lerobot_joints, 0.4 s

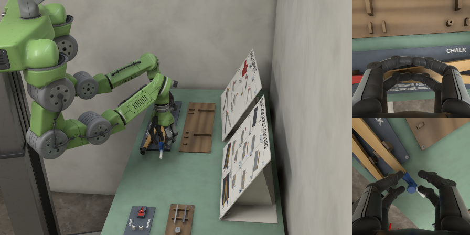R joints -32 -16 84 39 52 -138 131, 441 26 65, -1 0 -100, 68 -73 0, 28, tips 18 -22 147, 18 22 147, -18 22 146, -18 -22 146. L joints 21 -34 94 42 46 -107 83, 504 305 45, 29 -12 -95, -36 -93 0, 0, tips 18 8 130, 18 -5 130, -18 -6 129, -18 7 129. Torso joints 675. Base. Camera 292 -1435 1035, 12 85 -51, 99 -16 -4
{"right_j1.pos": -31.7, "right_j2.pos": -15.9, "right_j3.pos": 83.9, "right_j4.pos": 39.4, "right_j5.pos": 52.4, "right_j6.pos": -137.7, "right_j7.pos": 130.9, "right_grip.pos": 22, "right_thumb_x.pos": 18.4, "right_thumb_y.pos": -21.8, "right_thumb_z.pos": 146.8, "right_index_x.pos": 18.4, "right_index_y.pos": 21.8, "right_index_z.pos": 146.8, "right_middle_x.pos": -18.4, "right_middle_y.pos": 22.0, "right_middle_z.pos": 146.5, "right_ring_x.pos": -18.4, "right_ring_y.pos": -22.2, "right_ring_z.pos": 146.5, "left_j1.pos": 21.2, "left_j2.pos": -33.7, "left_j3.pos": 93.6, "left_j4.pos": 41.8, "left_j5.pos": 46.4, "left_j6.pos": -107.1, "left_j7.pos": 82.6, "left_grip.pos": 0, "left_thumb_x.pos": 18.0, "left_thumb_y.pos": 8.5, "left_thumb_z.pos": 130.0, "left_index_x.pos": 18.4, "left_index_y.pos": -4.8, "left_index_z.pos": 130.1, "left_middle_x.pos": -18.4, "left_middle_y.pos": -6.3, "left_middle_z.pos": 129.1, "left_ring_x.pos": -18.4, "left_ring_y.pos": 6.7, "left_ring_z.pos": 129.2, "t1.pos": 675.3, "forward.pos": 0.0, "left.pos": 0.0, "turn_left.pos": 0.0}

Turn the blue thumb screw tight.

{"right_j1.pos": -33.4, "right_j2.pos": -16.6, "right_j3.pos": 79.0, "right_j4.pos": 48.3, "right_j5.pos": 57.1, "right_j6.pos": -144.1, "right_j7.pos": 84.1, "right_grip.pos": 22, "right_thumb_x.pos": 18.4, "right_thumb_y.pos": -22.2, "right_thumb_z.pos": 146.8, "right_index_x.pos": 18.4, "right_index_y.pos": 22.3, "right_index_z.pos": 146.8, "right_middle_x.pos": -18.4, "right_middle_y.pos": 22.0, "right_middle_z.pos": 146.5, "right_ring_x.pos": -18.4, "right_ring_y.pos": -22.0, "right_ring_z.pos": 146.4, "left_j1.pos": 21.3, "left_j2.pos": -33.8, "left_j3.pos": 93.6, "left_j4.pos": 41.6, "left_j5.pos": 46.4, "left_j6.pos": -106.9, "left_j7.pos": 82.4, "left_grip.pos": 0, "left_thumb_x.pos": 18.0, "left_thumb_y.pos": 6.4, "left_thumb_z.pos": 129.3, "left_index_x.pos": 18.4, "left_index_y.pos": -2.6, "left_index_z.pos": 128.6, "left_middle_x.pos": -18.4, "left_middle_y.pos": -5.3, "left_middle_z.pos": 128.8, "left_ring_x.pos": -18.4, "left_ring_y.pos": 5.2, "left_ring_z.pos": 128.8, "t1.pos": 674.7, "forward.pos": 0.0, "left.pos": 0.1, "turn_left.pos": 0.0}
